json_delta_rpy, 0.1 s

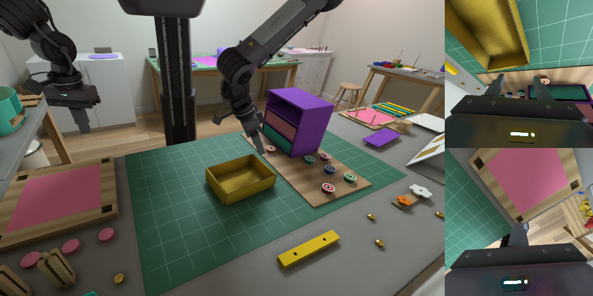R 357 -196 162, 0 0 -100, -10 -100 0, 0. L 325 317 93, 6 44 -90, -99 -5 -9, 62. Base. Camera 879 157 455, -83 6 -56, 4 100 5

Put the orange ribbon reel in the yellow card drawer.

{"left": {"position": {"x": -19.4, "y": 15.7, "z": -6.0}, "rotation": {"roll": 1.3, "pitch": 1.2, "yaw": -1.7}}}
